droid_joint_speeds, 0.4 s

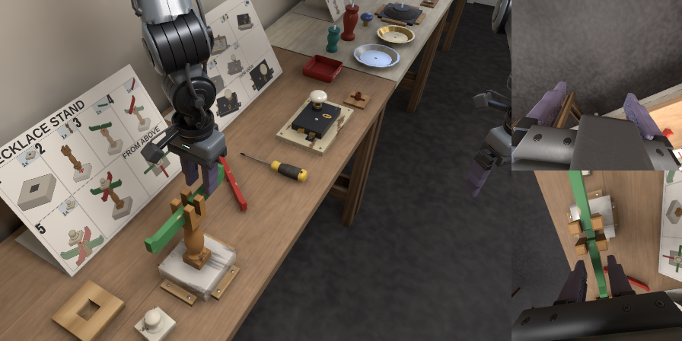R joints 19 97 -73 107 -37 -6 -31, 212 -561 997, 0 0 -100, -78 -62 0, 34. L joints 8 -6 -39 91 0 -100 39, 390 -36 994, 0 0 -100, 0 -100 0, 94. Torso joints 654. Base. Camera 776 -645 1580, -67 23 -70, 33 95 0

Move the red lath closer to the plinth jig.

[0.23, 0.41, -0.18, 0.49, -0.04, -0.01, 1.27, 0.51, 0.00, 0.00, 0.00, 0.00, 0.00, 0.00, 0.00, 0.00, -0.001, 0.000, 0.000, 0.000]
